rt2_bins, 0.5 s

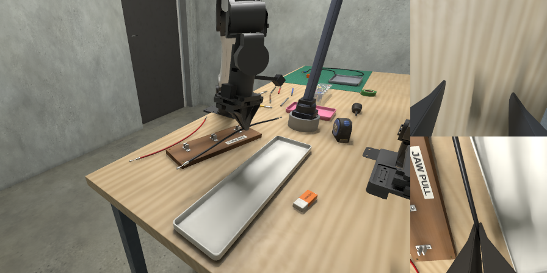R 315 -43 105, 12 -2 -99, 12 99 0, 3. L 398 295 112, -5 2 -100, 0 100 2, 75. Camera 773 229 351, -65 -60 -46, -66 75 -3

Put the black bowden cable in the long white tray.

0 153 187 95 128 127 149 255 128 128 128 128 128 128 0
